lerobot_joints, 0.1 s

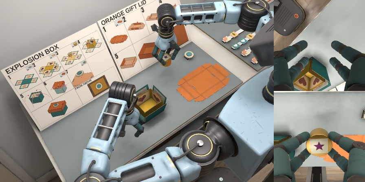R joints 91 13 -89 70 -90 91 -33, 536 -31 993, 1 0 -100, 0 -100 0, 32, tips 19 -24 131, 19 24 131, -19 24 131, -19 -24 131. L joints 91 82 -91 134 -91 89 97, 352 284 979, 1 0 -100, 70 72 0, 42, tips 19 29 131, 19 -29 131, -19 -29 131, -19 29 131. Torso joints 714. Base. Camera -110 489 1870, 53 -29 -80, -57 -82 -8
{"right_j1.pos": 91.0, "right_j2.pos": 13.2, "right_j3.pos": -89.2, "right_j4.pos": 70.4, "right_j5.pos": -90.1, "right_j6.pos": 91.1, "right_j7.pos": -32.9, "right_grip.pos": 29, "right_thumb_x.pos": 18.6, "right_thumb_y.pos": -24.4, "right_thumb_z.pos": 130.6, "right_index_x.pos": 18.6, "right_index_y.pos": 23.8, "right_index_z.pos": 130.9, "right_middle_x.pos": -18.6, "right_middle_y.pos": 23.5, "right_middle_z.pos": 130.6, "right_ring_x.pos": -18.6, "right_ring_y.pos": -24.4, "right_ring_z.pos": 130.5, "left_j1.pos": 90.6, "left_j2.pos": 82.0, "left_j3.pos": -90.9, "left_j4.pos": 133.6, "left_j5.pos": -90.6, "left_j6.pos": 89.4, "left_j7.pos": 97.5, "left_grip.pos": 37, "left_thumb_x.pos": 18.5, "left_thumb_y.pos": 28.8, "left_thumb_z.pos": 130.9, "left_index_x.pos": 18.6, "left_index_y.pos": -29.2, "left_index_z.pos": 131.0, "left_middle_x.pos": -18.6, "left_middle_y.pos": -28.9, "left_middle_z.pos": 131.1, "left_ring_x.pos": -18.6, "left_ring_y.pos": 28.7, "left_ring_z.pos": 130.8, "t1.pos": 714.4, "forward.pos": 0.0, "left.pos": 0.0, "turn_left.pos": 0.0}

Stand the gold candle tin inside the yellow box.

{"right_j1.pos": 90.9, "right_j2.pos": 6.1, "right_j3.pos": -89.1, "right_j4.pos": 70.7, "right_j5.pos": -89.9, "right_j6.pos": 91.0, "right_j7.pos": -25.5, "right_grip.pos": 16, "right_thumb_x.pos": 18.5, "right_thumb_y.pos": -20.5, "right_thumb_z.pos": 129.6, "right_index_x.pos": 18.6, "right_index_y.pos": 15.7, "right_index_z.pos": 128.9, "right_middle_x.pos": -18.6, "right_middle_y.pos": 16.4, "right_middle_z.pos": 128.8, "right_ring_x.pos": -18.6, "right_ring_y.pos": -17.0, "right_ring_z.pos": 128.7, "left_j1.pos": 90.6, "left_j2.pos": 82.0, "left_j3.pos": -90.9, "left_j4.pos": 133.7, "left_j5.pos": -90.6, "left_j6.pos": 89.4, "left_j7.pos": 97.5, "left_grip.pos": 38, "left_thumb_x.pos": 18.5, "left_thumb_y.pos": 29.6, "left_thumb_z.pos": 130.8, "left_index_x.pos": 18.6, "left_index_y.pos": -30.1, "left_index_z.pos": 131.0, "left_middle_x.pos": -18.6, "left_middle_y.pos": -29.9, "left_middle_z.pos": 131.1, "left_ring_x.pos": -18.6, "left_ring_y.pos": 29.7, "left_ring_z.pos": 130.8, "t1.pos": 714.4, "forward.pos": 0.0, "left.pos": 0.0, "turn_left.pos": 0.0}
